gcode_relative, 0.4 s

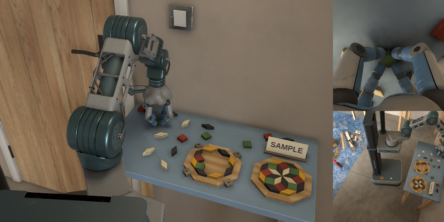R 637 -37 819, 0 0 -100, 84 -54 0, 23, tips 0 -21 157, 21 0 157, 0 21 157, -21 0 157. Base. Camera -432 -164 1626, 81 7 -58, 8 -100 -1

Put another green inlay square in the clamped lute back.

G91 G1 X-0.3 Y-0.6 Z11.8 A0.0 B0.0 C0.3 S8.3
M100 (index) -2.2 0.0 -1.2
M100 (middle) 0.0 -2.2 -1.2
M100 (ring) 2.3 0.0 -1.2
